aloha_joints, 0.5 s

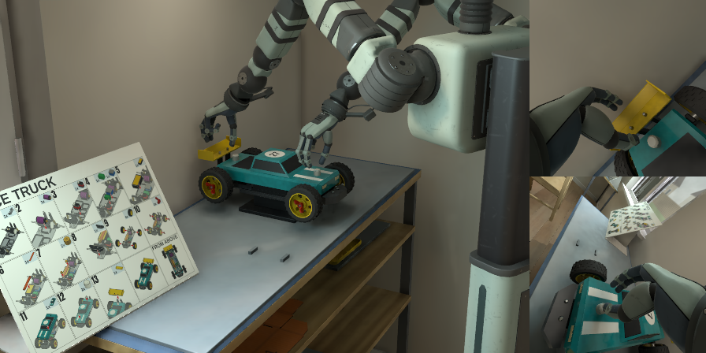R joints 122 -13 47 104 -1 3 -55, 348 184 157, -1 8 -100, 9 99 8, 27, tips 9 19 103, 20 59 105, 4 60 106, -8 34 55. L joints 129 2 -3 97 13 6 18, 600 291 169, 4 3 -100, -91 -42 -5, 56, tips 12 -5 104, 21 -73 106, 4 -74 106, -8 -34 55. Torso joints 778. Base. Camera -1040 1280 772, 77 -53 -35, -57 -82 -1
[2.253, 0.034, -0.051, 1.692, 0.229, 0.101, 0.321, 0.70, 0.012, -0.005, 0.104, 0.021, -0.073, 0.106, 0.004, -0.074, 0.106, -0.008, -0.034, 0.055, 2.130, -0.222, 0.813, 1.822, -0.023, 0.052, -0.958, 0.34, 0.009, 0.019, 0.103, 0.020, 0.059, 0.105, 0.004, 0.060, 0.106, -0.008, 0.034, 0.055, 0.778, 0.000, 0.000, 0.000]

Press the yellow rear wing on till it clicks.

[2.231, 0.000, -0.056, 1.774, 0.289, 0.342, 0.389, 0.69, 0.012, -0.005, 0.104, 0.021, -0.074, 0.106, 0.004, -0.074, 0.106, -0.008, -0.034, 0.055, 2.174, -0.243, 0.857, 1.875, 0.128, 0.163, -0.726, 0.34, 0.012, 0.019, 0.104, 0.020, 0.060, 0.106, 0.005, 0.060, 0.105, -0.008, 0.034, 0.055, 0.778, 0.000, 0.000, 0.000]
